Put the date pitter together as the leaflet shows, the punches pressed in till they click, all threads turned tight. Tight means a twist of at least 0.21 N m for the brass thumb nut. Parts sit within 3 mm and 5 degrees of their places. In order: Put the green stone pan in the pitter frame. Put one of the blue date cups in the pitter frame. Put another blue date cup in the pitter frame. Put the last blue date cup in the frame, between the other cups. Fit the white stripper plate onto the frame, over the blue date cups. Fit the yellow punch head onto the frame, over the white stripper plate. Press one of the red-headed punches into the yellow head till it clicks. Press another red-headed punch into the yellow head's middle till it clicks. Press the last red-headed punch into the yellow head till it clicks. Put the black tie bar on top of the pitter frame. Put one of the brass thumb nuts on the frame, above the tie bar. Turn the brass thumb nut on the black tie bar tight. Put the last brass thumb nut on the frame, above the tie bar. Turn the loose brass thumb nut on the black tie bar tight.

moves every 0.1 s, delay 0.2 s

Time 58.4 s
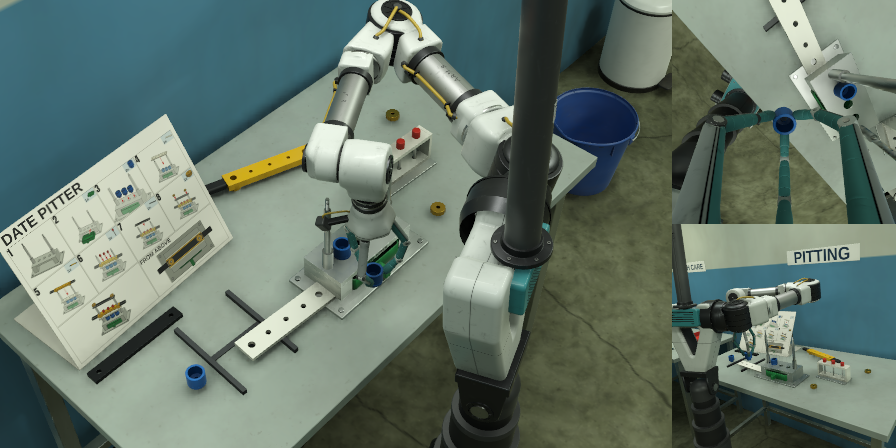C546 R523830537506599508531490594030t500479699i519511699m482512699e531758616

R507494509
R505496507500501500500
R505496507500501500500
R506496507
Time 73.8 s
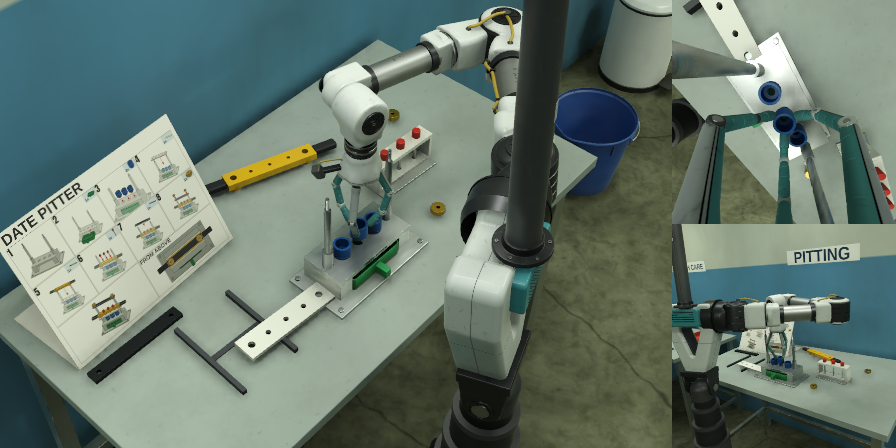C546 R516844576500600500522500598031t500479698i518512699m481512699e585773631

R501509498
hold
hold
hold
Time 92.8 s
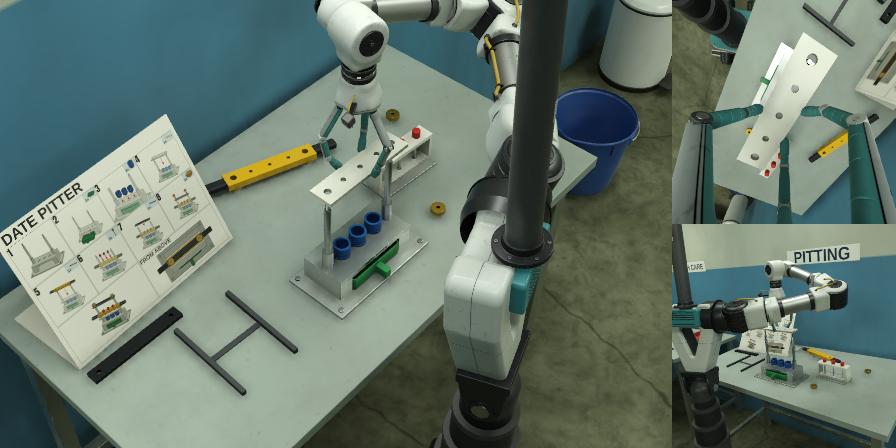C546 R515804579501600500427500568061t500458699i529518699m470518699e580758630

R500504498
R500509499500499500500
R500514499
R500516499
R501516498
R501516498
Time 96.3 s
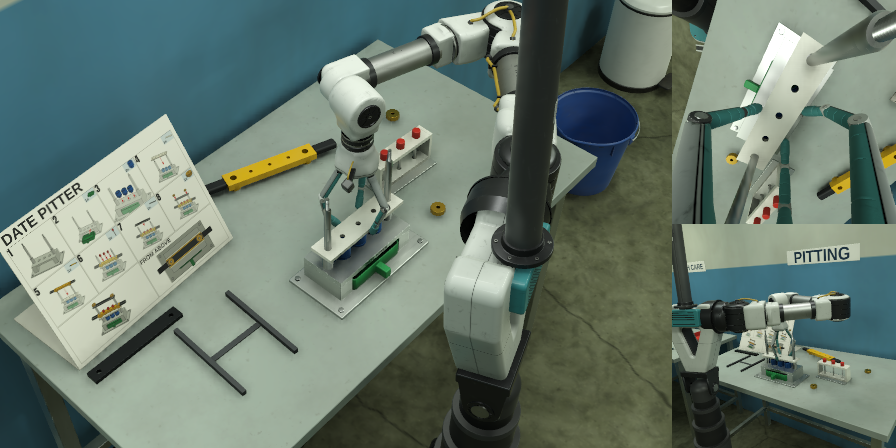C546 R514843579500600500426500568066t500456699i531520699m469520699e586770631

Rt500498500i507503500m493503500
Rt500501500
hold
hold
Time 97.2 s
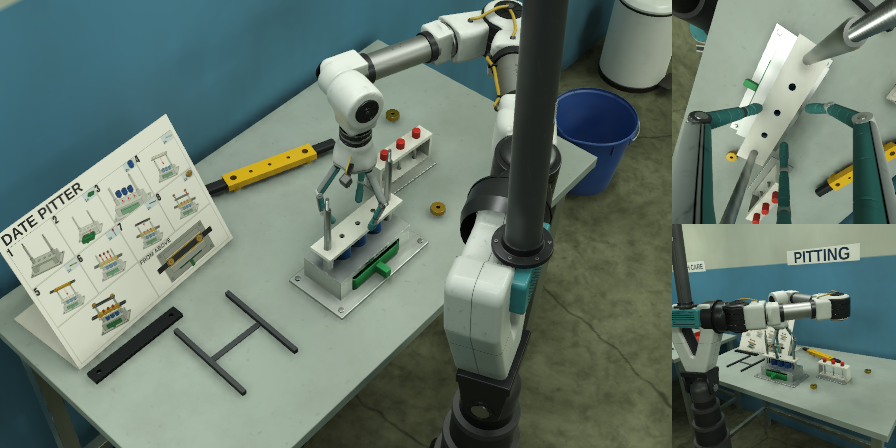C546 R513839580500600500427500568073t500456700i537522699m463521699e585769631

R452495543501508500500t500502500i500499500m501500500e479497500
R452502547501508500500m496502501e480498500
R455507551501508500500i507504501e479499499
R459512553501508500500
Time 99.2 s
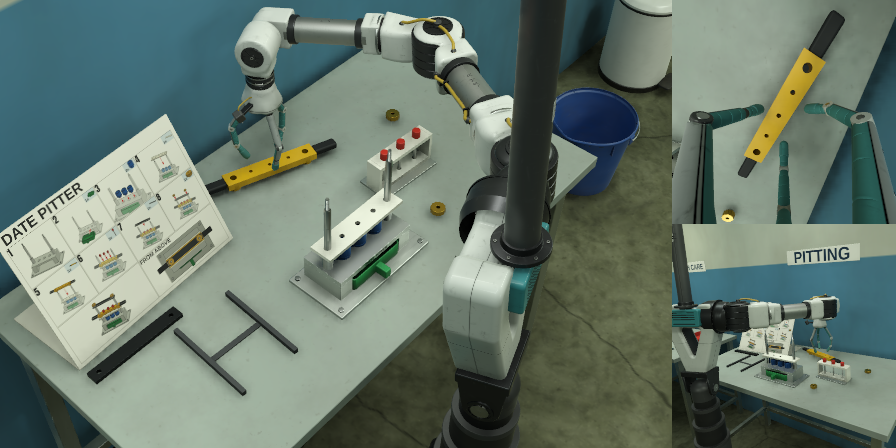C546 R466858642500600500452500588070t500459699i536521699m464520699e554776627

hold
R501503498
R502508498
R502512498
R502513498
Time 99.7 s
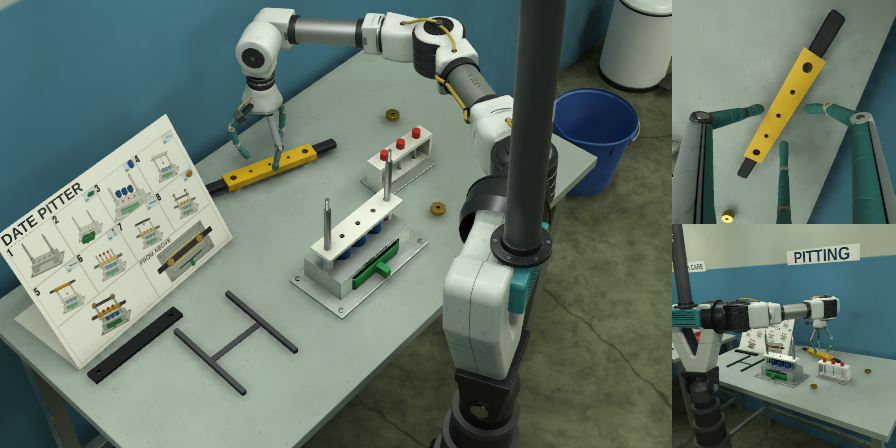C546 R466859642500600500452500588070t500459699i536521699m464520699e554776627

R502513499
R501511499
hold
hold
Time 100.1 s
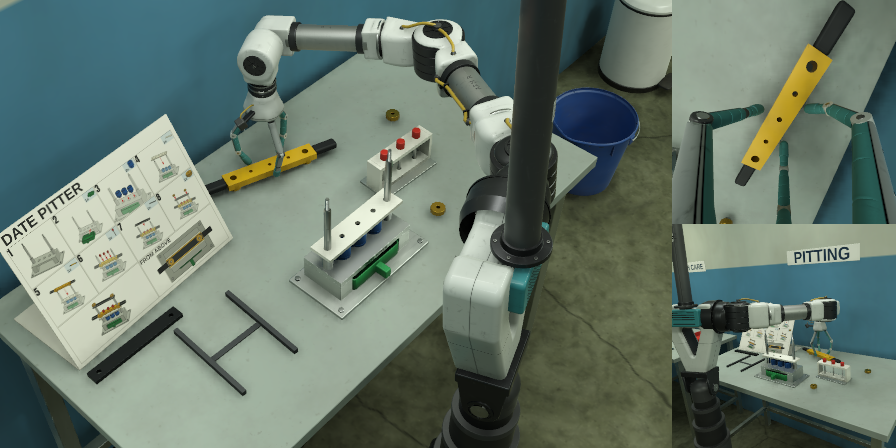C546 R467864642500600500452500588070t500459699i536521699m464520699e555778627

hold
R501499498
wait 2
Rt500505500i495497500m505497500
Rt500511500i490494500m510495500
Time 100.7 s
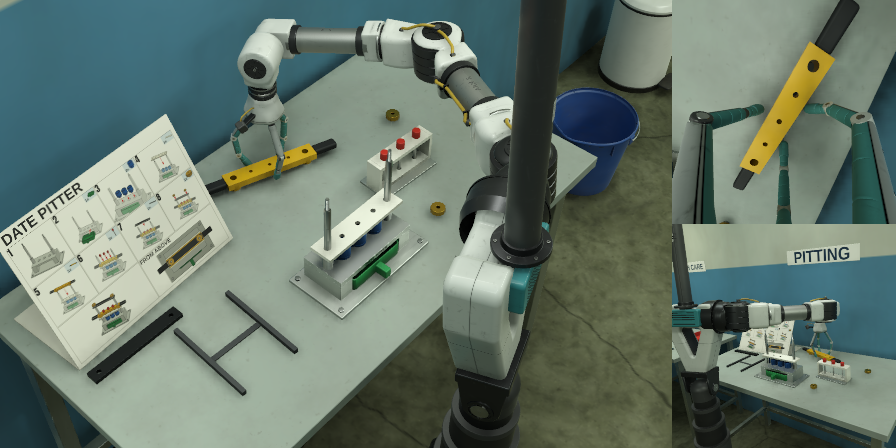C546 R467865642500600500452500588070t500459699i536521699m464520699e554779627

Rt500512500i490494500m510494500
Rt500501500i498499500m502499500
Rt500504499i494496498m506496498
Rt500510497i488492496m512492496
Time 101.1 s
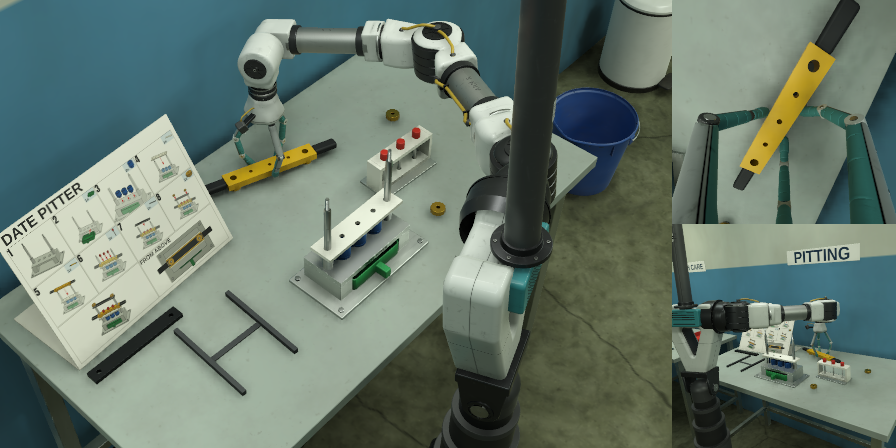C546 R467865642500600500452500588052t500468700i528517700m472517700e555779627

Rt500512497i485491496m515491496
Rt500512497i490492497m510492497
Rt500515497i493491498m508490498
Ri495490498m505490498
Rt500513497m505489498
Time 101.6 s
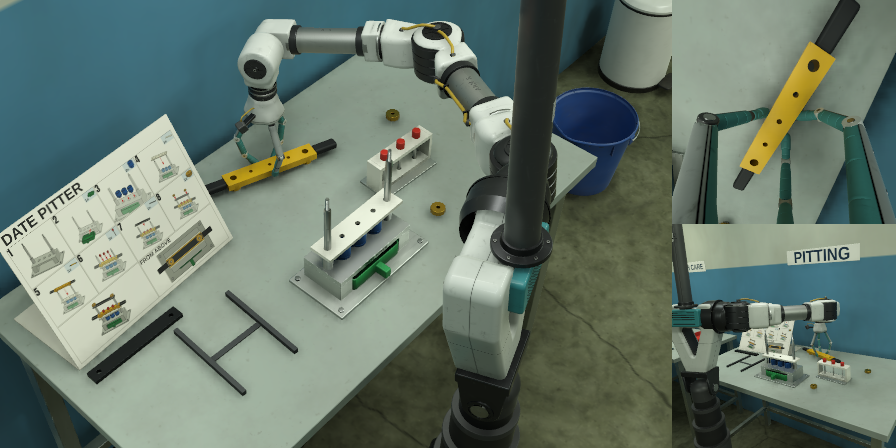C546 R467865642500600500452500588041t500469699i520515698m480515698e555779627

Ri495489498
hold
Ri496489498m504488498
R500496499
R500488499i497489498m503489498e499494500
R500476499
R500458498
R502444497t500515497i498489498m502489498
R506435491
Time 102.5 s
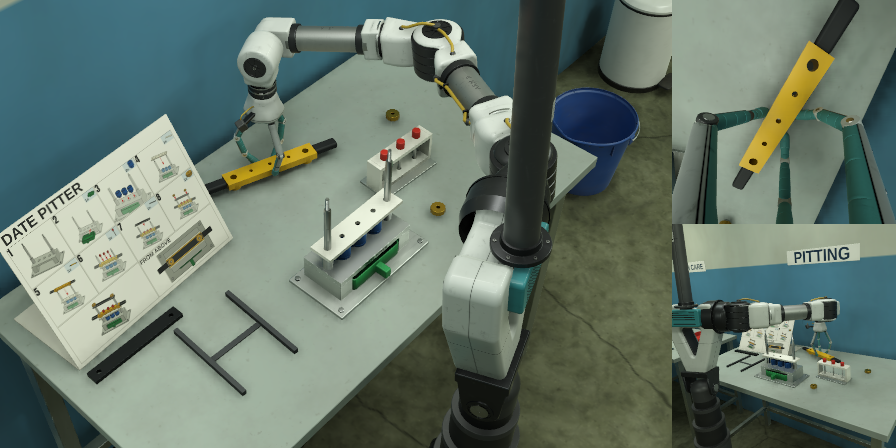C546 R467863642500600500452500588041t500468699i520513698m480513698e555777627

R511434484
R519440473500497500500
R526449463500495500500
R531457455500493499500
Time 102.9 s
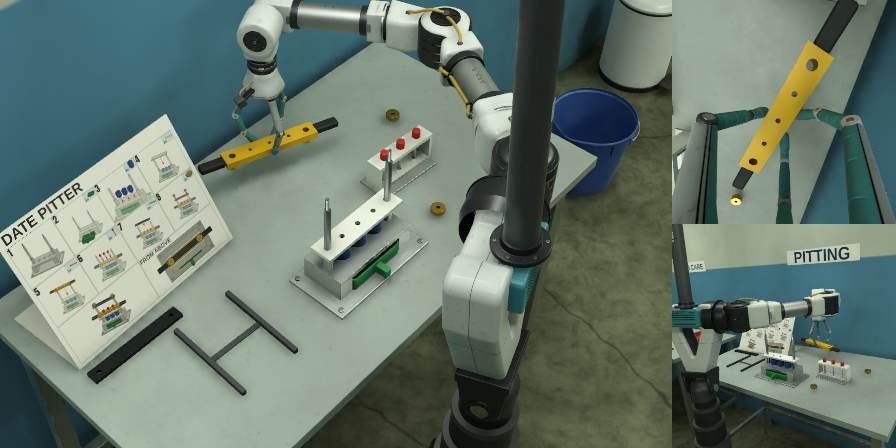C546 R468845640500600500452500588041t500467699i521513698m480513698e557770628

R534461452499492499500
R535463451499492499500
R536464451499493499500e525489502
R535464450499493500500
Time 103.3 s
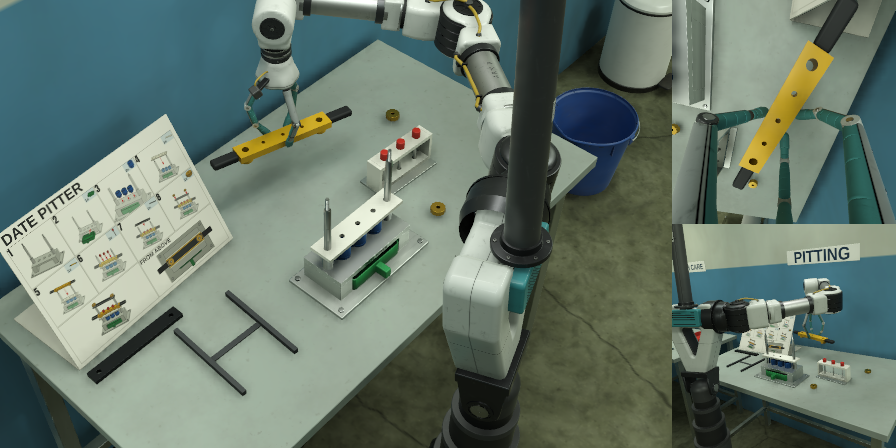C546 R477830628500600501446499584041t500467699i521513698m480513698e566766630

R535463450499493500500i499490499m501489499
R535464450500493499500
R535464451500493499500
R535464451500493499500
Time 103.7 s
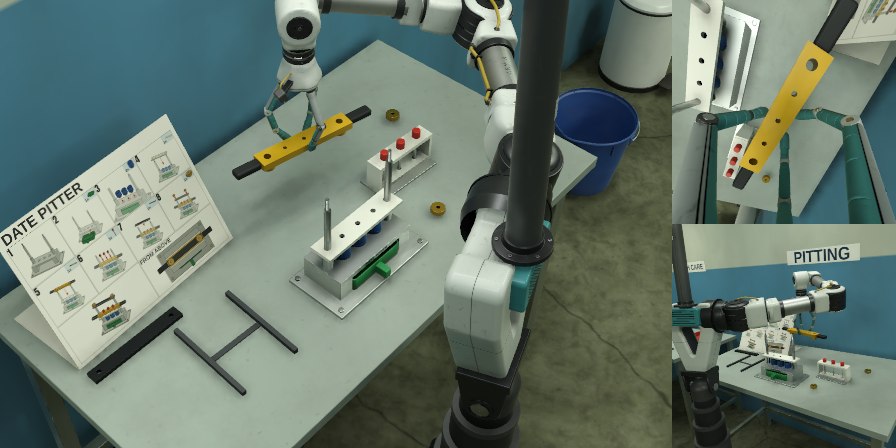C546 R489819612499600501439499579041t500467699i521513698m480513698e575762630

R535464450499493499500
R535464450499493499500
R534465451499493499500
R532470455499493499500e504490499
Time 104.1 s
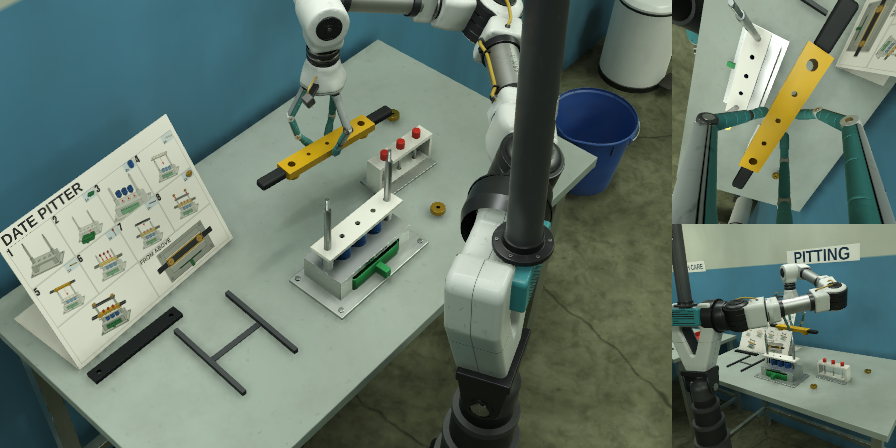C546 R500808596499600501433499574041t500467699i521513698m479513699e578760630

R528478460500494499500e503491500
R520491471e504495500
R512501481
R506504491
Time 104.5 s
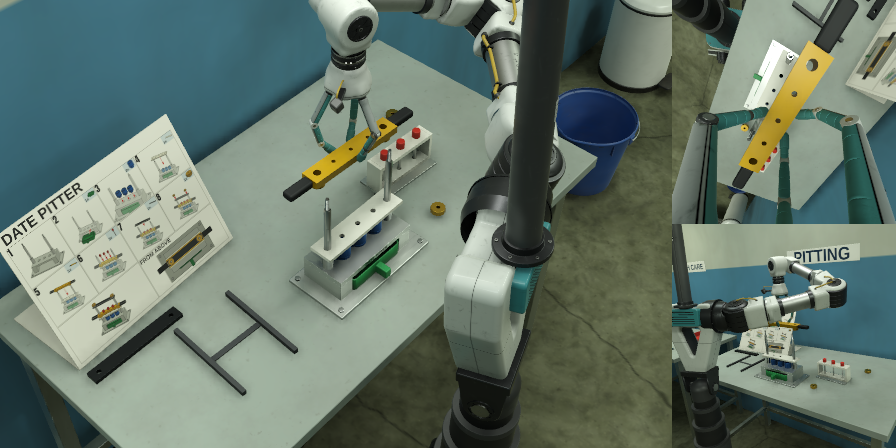C546 R511799582500600501427499569041t500467699i521513698m479513699e578756630

R503503496499500500500
hold
R501498498
hold
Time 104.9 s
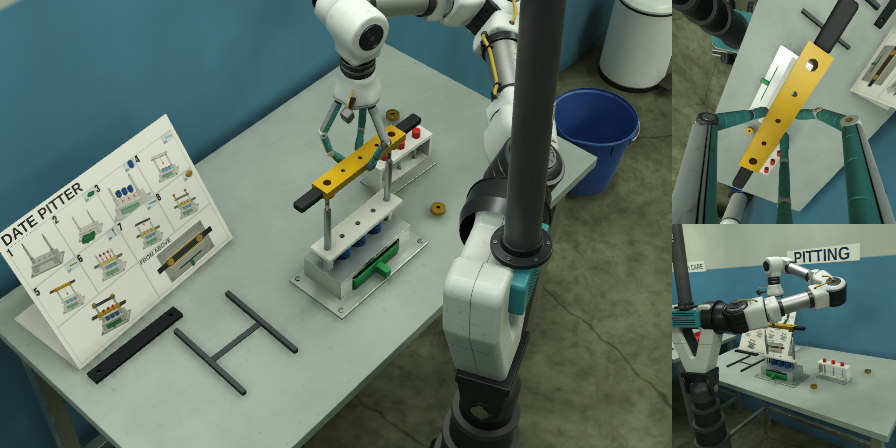C546 R514800577500600501426499568041t500467699i521513698m479513699e578756630

hold
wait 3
R500503499500499499500
R499509499
R499514499501499499500
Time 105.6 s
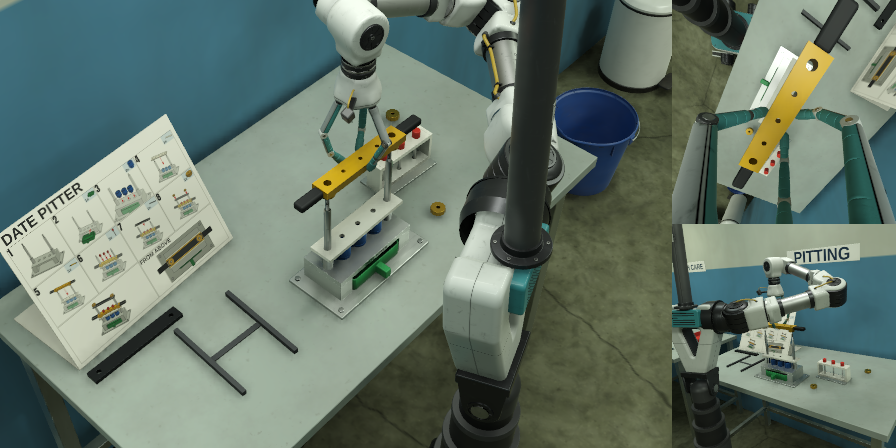C546 R514800577500600500426500568041t500467699i521513698m479513699e578756630

R500515499
R500515498
R501515498
R500515498
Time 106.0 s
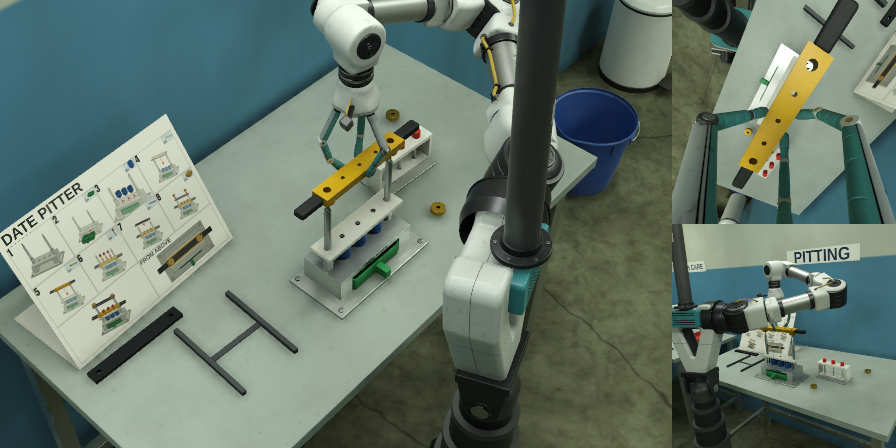C546 R514805578501600501426500567041t500467699i521513698m479513699e578757630

R501515498
R501510498
hold
hold
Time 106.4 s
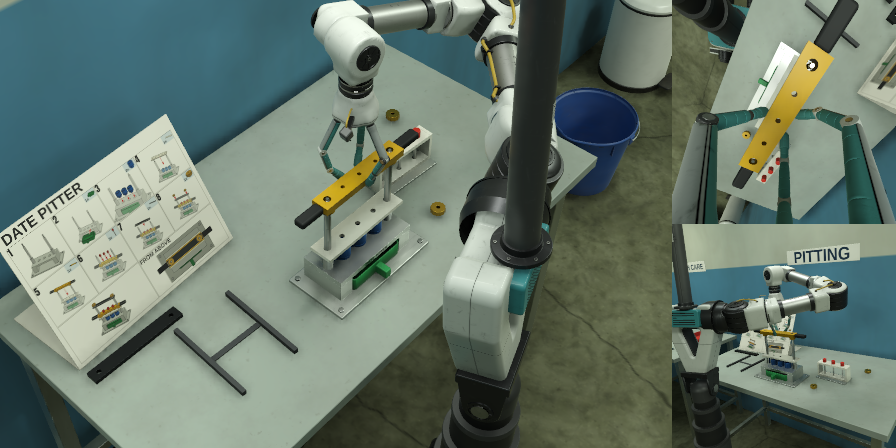C546 R514810577501600501426500567041t500467699i521513698m479513699e579759630

hold
hold
R500506498
R500516498
R500526499
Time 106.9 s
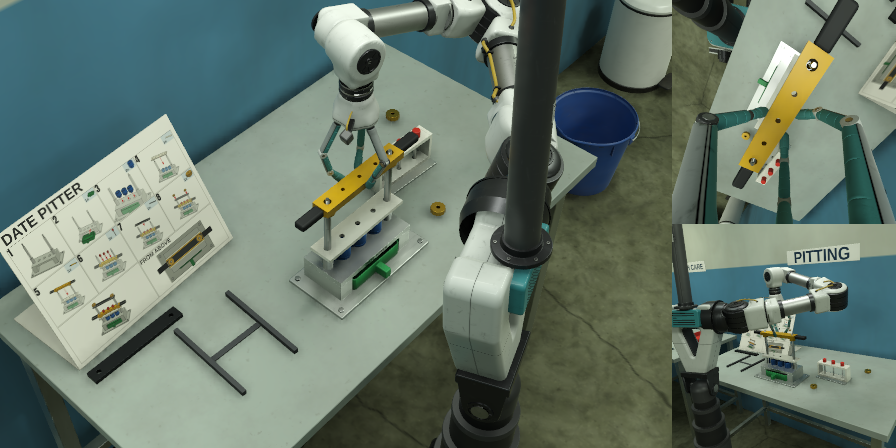C546 R514811578501600501426500567041t500467699i521513698m479513699e580760631

R500531499
R501534499e512510501
R501535498
R501535498499500500500
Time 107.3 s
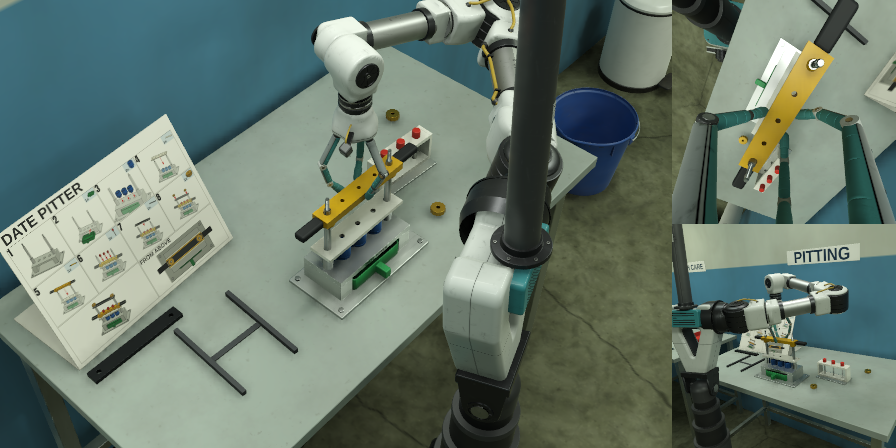C546 R514820578501600501426500567041t500467699i521513698m479513699e581763631

R501533498
R501526498
R501519498
R500510498
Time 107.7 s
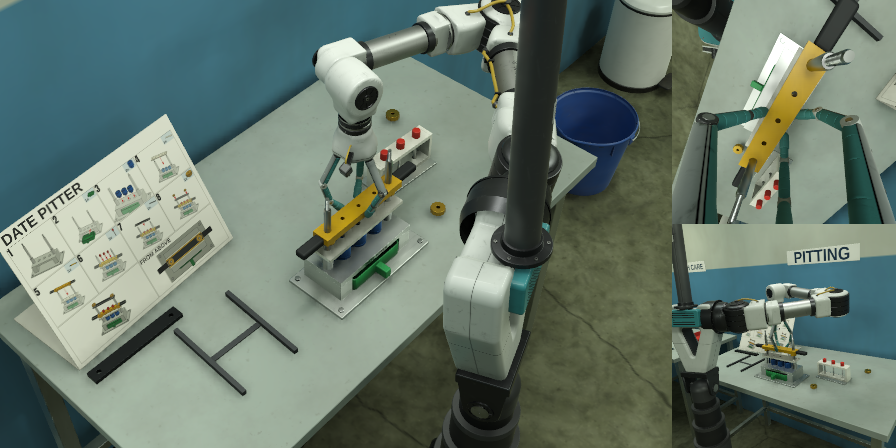C546 R514832578501600500426500567041t500467699i521513698m479513699e582766631

hold
hold
hold
R501499499t500512497i499493499m502493498
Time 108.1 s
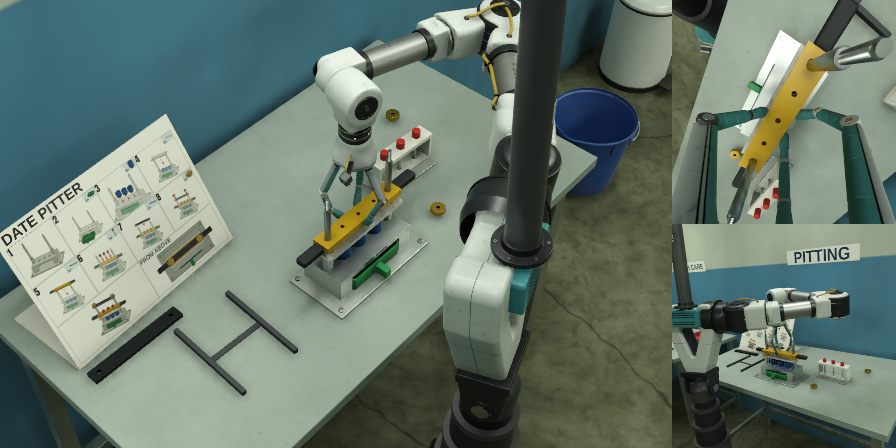C546 R514837577501600500426501567041t500467699i521513698m479513699e583768631

Rt500504499i500497499m500497499
Rt500499500i501500500m499500500
Rt500499500i501501500m498501500
Rt500499500i502501500
Rt500498500i503501500m497501500
Rt500495500i508503500m493503500
Rt500491500i513506501m486507501
Rt500494500m488506501
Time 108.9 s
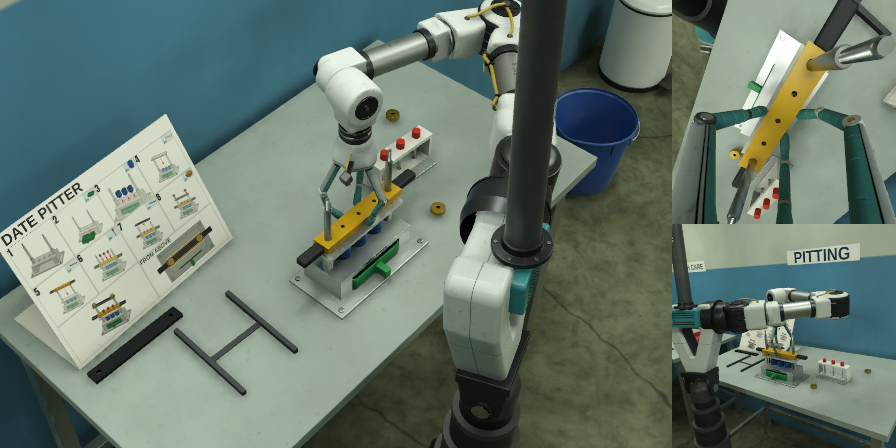C546 R514837578501600500426501567048t500464699i523515698m477515698e583768631

Rt500498500
Rt500502500
hold
Ri501500500
hold
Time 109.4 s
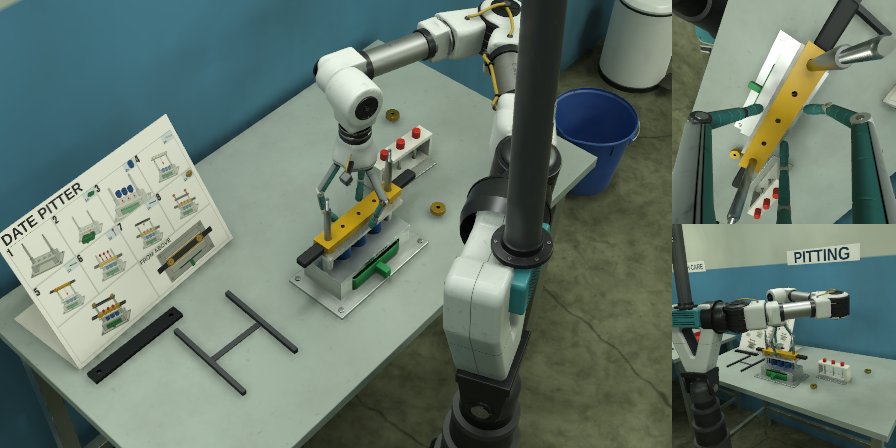C546 R514837578501600500426501567070t500458699i535521699m464521699e583768631

hold
R500491502t500505500i495497500m505497500
R499483508t500511500i490494500m510494500
R497478524501502500500t500512500i490494500m510494500
R496480539501505500500t500499500i490494500m510494500
R495486553500508500500t500502500i498499500m503498500
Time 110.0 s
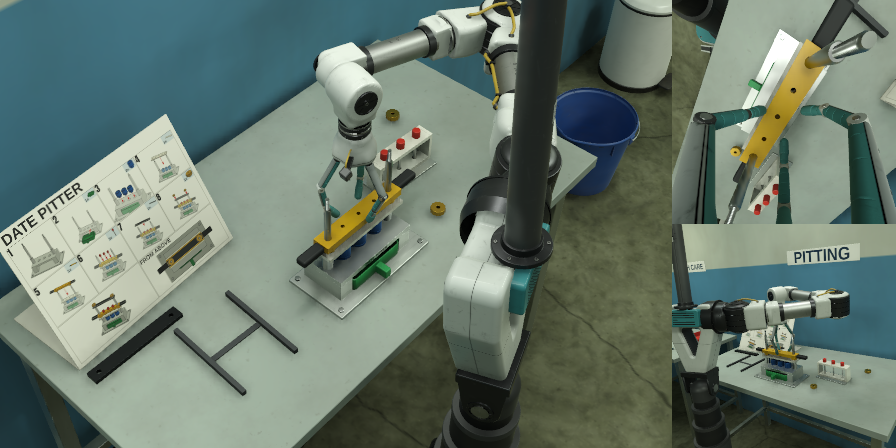C546 R514834579501600500426501567056t500464700i529517699m471517700e584767631

R495491559500510501500t500506499i493496498m507496498
R497495562500510501500t500502500i498499500m502499500
R500498563501510500500t500504500i497498500m504498500
R506501562501510500500t500504500i499499501
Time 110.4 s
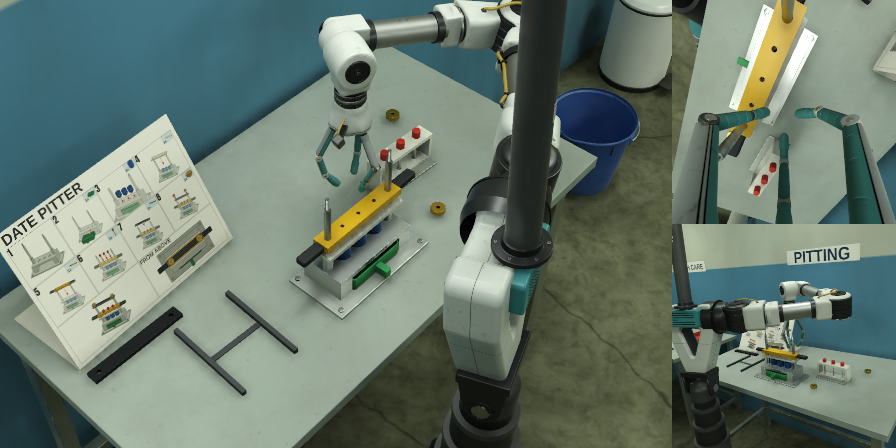C546 R512830596501600500432501573039t500471699i521512698m479512699e591767631

R513503560501511500500t500504500
R526507553501511501500t500504500
R537510546501510501500t500501500i499500500m501499500
R544517536501509501500t500505499i493496498m507496498
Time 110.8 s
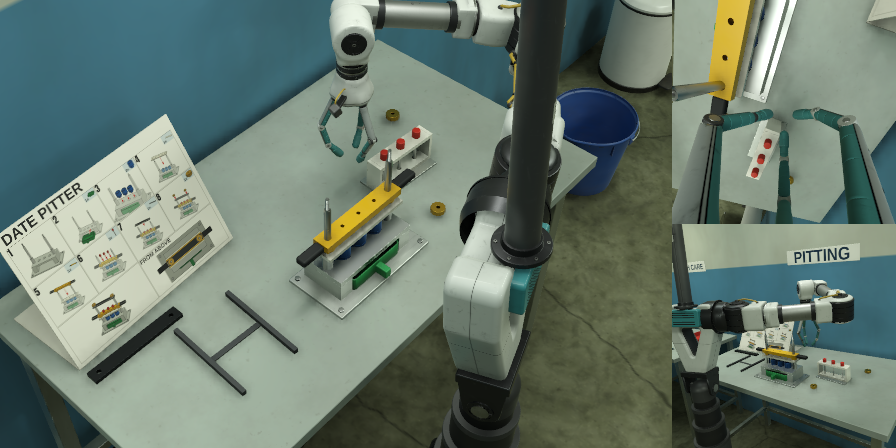C546 R513830617501600500441501581034t500474699i519511699m481511699e599768629

R544522528501508500500t500501500i499500500m500500501
R533526517t500502500i497499500m502499500
R521526509t500500501i504502501m496502501
R509518503
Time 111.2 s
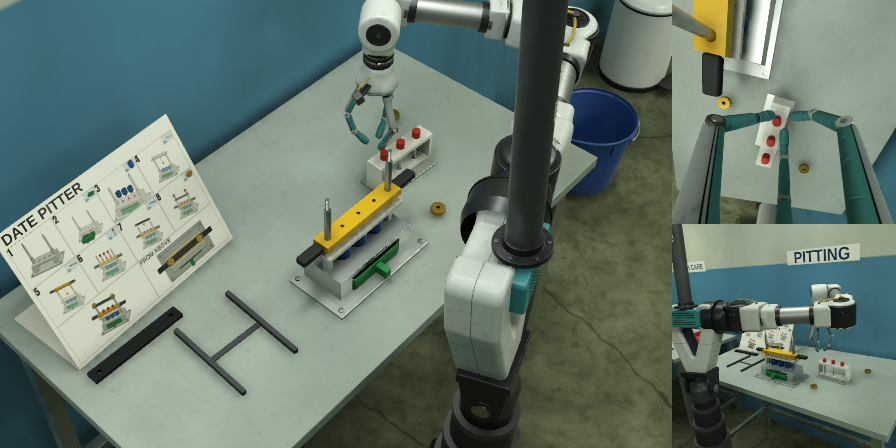C546 R527836629500600500450500586027t500478699i516509699m484509699e614770625

hold
R501502499
hold
hold
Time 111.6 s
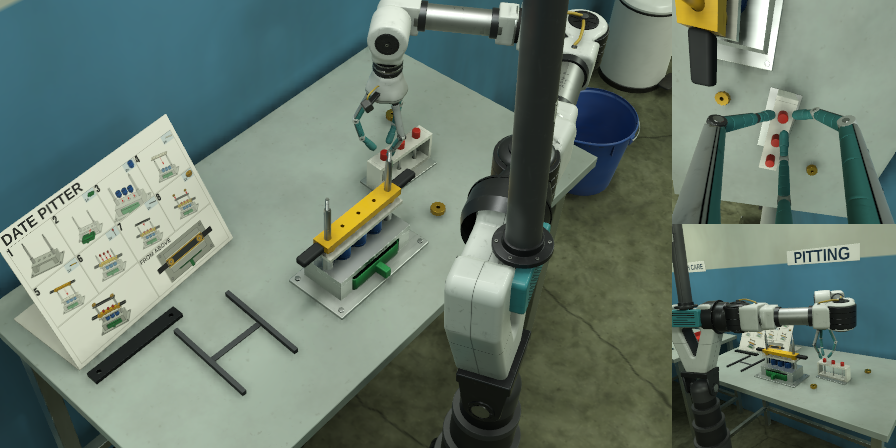C546 R530842631500600500451500587031t500478700i519511699m481511699e619770624

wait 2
R501502499500501500500
R502506499
R502509499
R502509499
R501508498
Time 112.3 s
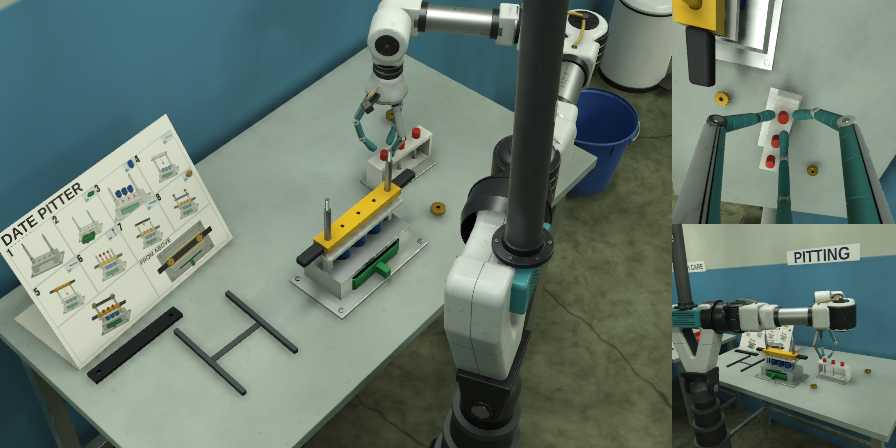C546 R530843631500600500451500587031t500478700i519511699m481511699e619770623

R500507498
hold
R501502499
R501500499
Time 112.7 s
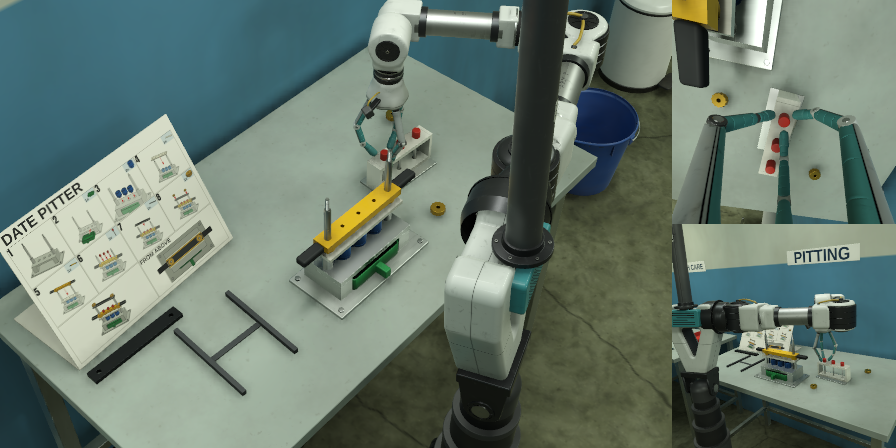C546 R531847631500600500451500587031t500478700i519511699m481511699e619770623

hold
hold
Rt500503500i498499500m502499500
Rt500505500i496498500m504498500
Rt500505500
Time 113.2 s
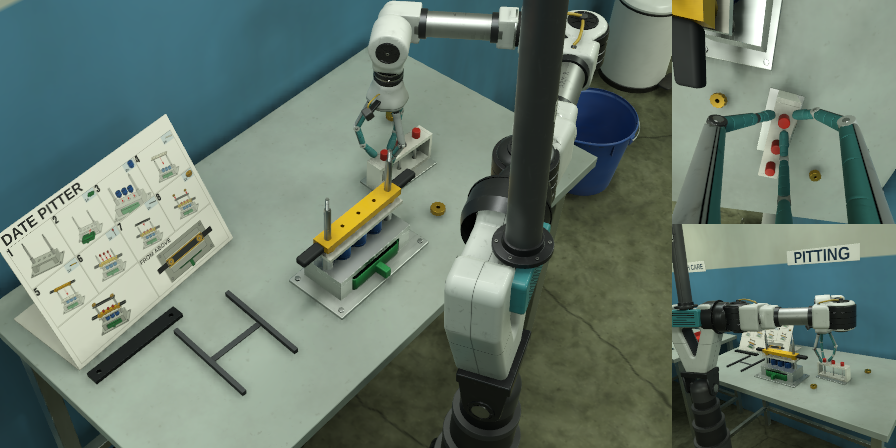C546 R531848631500600500451500587031t500478700i519511699m481511699e619770623

Rt500505500i496498500m504498500
Rt500505500i496498500m504498500
Rt500505500m504498500
Rt500505500i496498500m504498500
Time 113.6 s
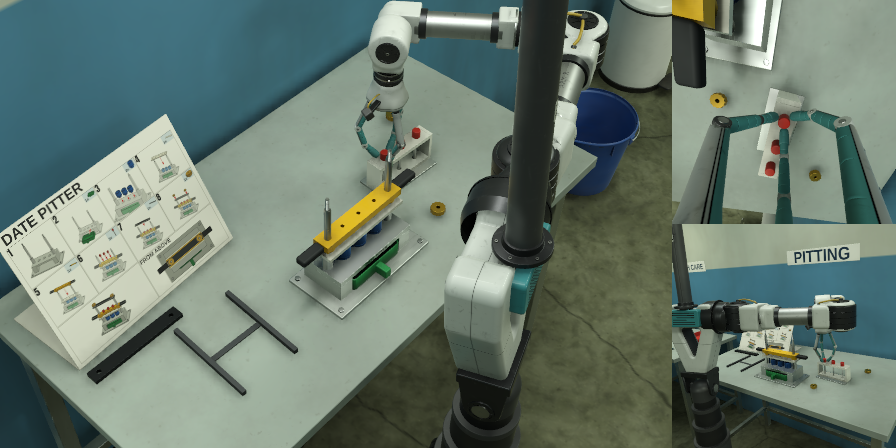C546 R531848631500600500451500587019t500485700i514508699m486508699e619770623

Rt500503499i497498499m503498499
Rt500509496i489493495m511493495
Rt500515494i481489492m518489492
Rt500516493i480488491m520488491
hold
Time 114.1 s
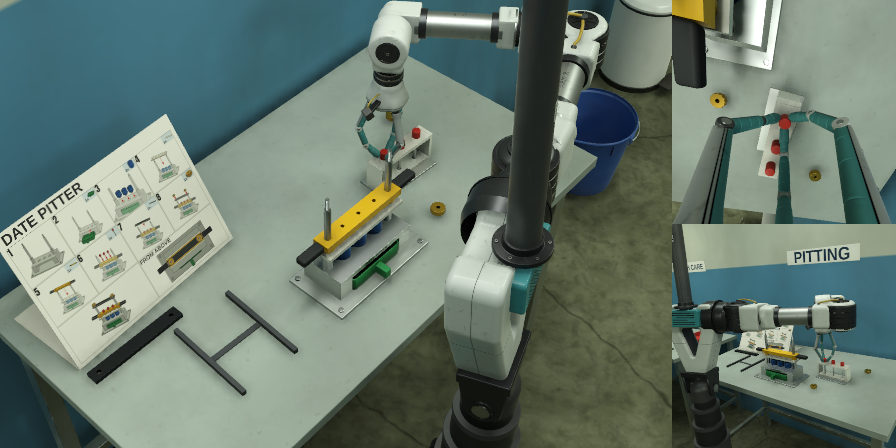C546 R531848631500600500451500587014t500488699i512507699m488507699e619770623

Rt500515494
Ri480488491
Rt500514495
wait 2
R500487499
R500475499
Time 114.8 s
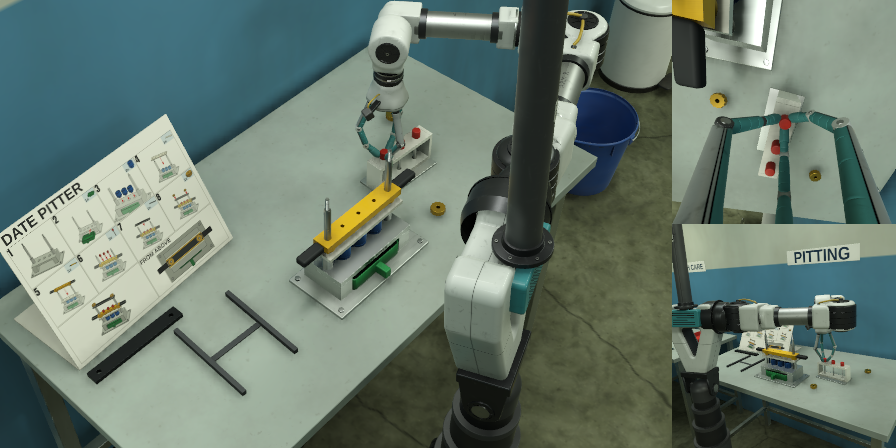C546 R531848631500600500451500587013t500489698i512507699m489507699e619770623

R500457498
R499444498
R497435497
R494431496
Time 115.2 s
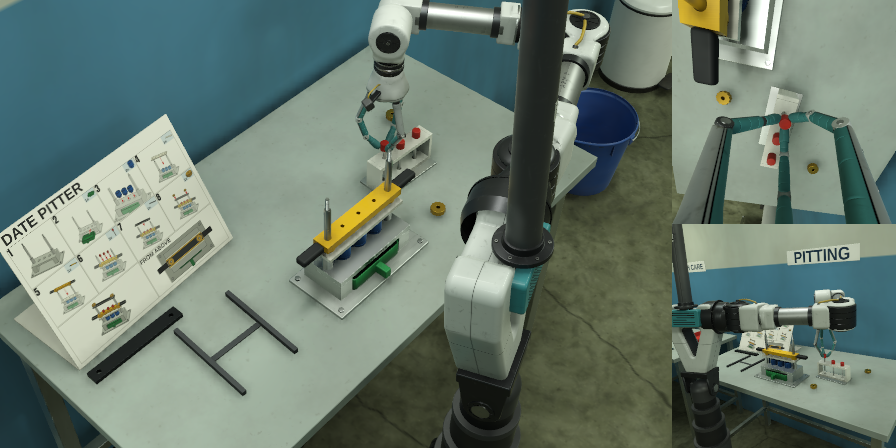C546 R531839631500600500451500587013t500489698i512507699m489507699e619770623

R488431492500498500500
R482433489500495500500
R474439481500493500500m520489491
R469447471500491500500
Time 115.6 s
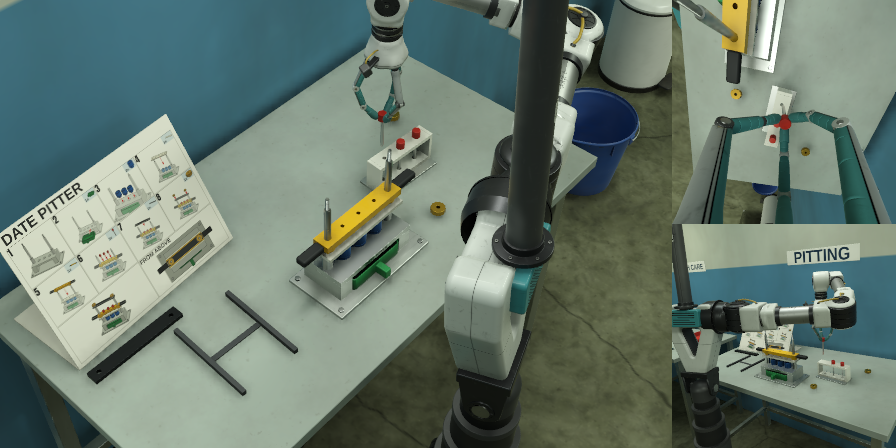C546 R528817630500600500451499587013t500489698i512507699m489507699e615768625

R474460456500489499500
R484471444500488499500
R497483435500488500500
R505491431500488500500
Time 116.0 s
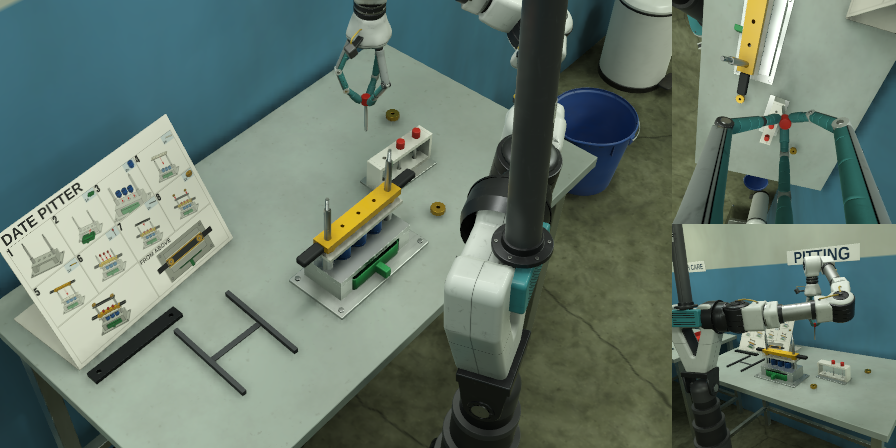C546 R519801620500600500442500581013t500489698i512507699m489507699e601766629

R510501431500488500500
R512509433499487500500
R512522443
R510531455
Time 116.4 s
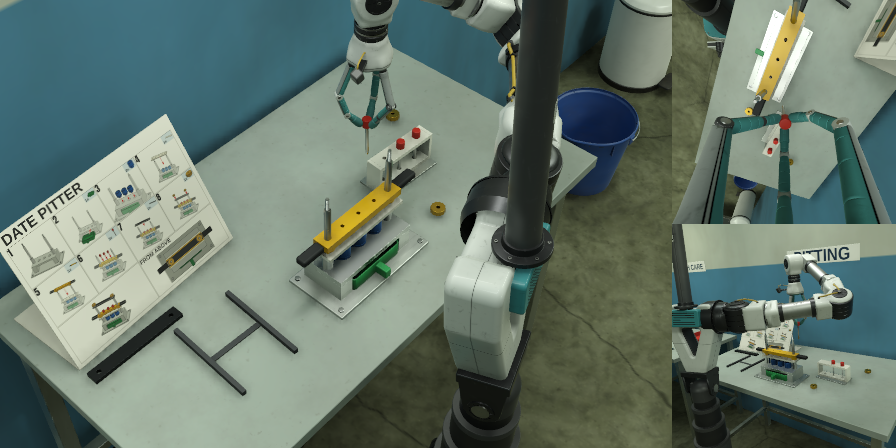C546 R520799599500600501431499572013t500489698i512507699m489507699e594764630

R506533472499498500500
R503527485
R501517494
Re513489497
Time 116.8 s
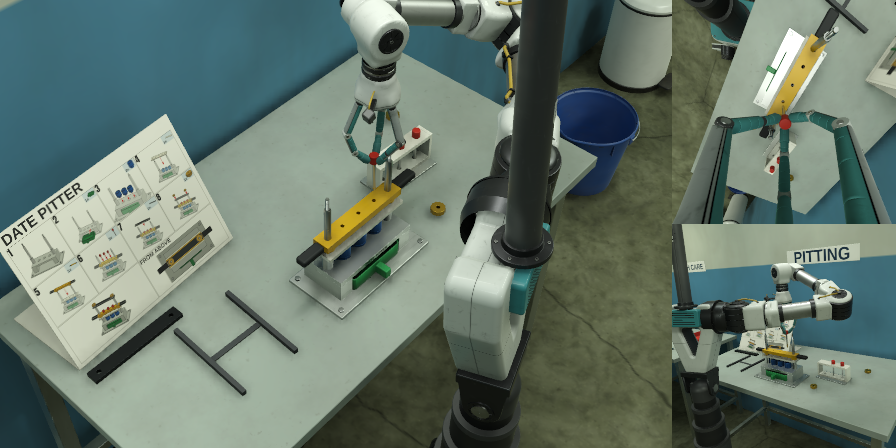C546 R523809585500600501426499568013t500489698i512507699m489507699e592766630

R501502498
Re511487498
Re510488498
Rt500513496i479487491m521489491
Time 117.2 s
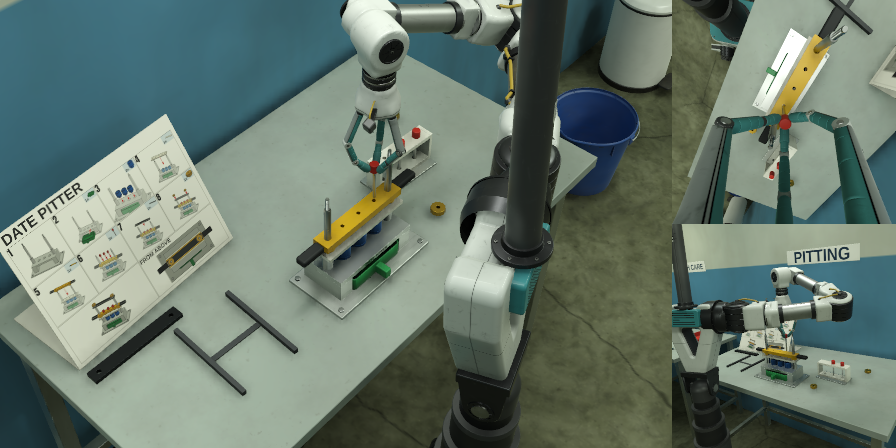C546 R523812584500600500426500568013t500489698i512507699m489507699e593767630

hold
hold
hold
hold
